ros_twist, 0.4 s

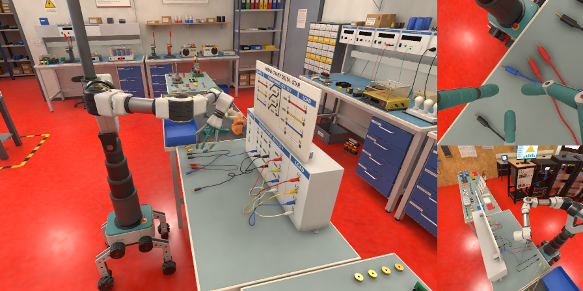R 482 -170 951, -50 -5 -87, 86 8 -50, 34, tips 0 -24 199, 20 12 199, -21 12 199. Base. Camera 252 -1352 1619, 24 85 -48, 96 -27 -1

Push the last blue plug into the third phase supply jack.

twist: {linear: {x: -0.029, y: 0.000, z: -0.040}, angular: {x: 0.00, y: 0.00, z: 0.13}}
gripper: {position: 0.026}
thumb: {thumb_x: 0.000, thumb_y: 0.010, thumb_z: 0.000}
index: {index_x: -0.012, index_y: -0.005, index_z: 0.000}
middle: {middle_x: 0.011, middle_y: -0.006, middle_z: -0.001}
cmd_vel: {linear: {x: 0.000, y: 0.000}, angular: {z: 0.000}}
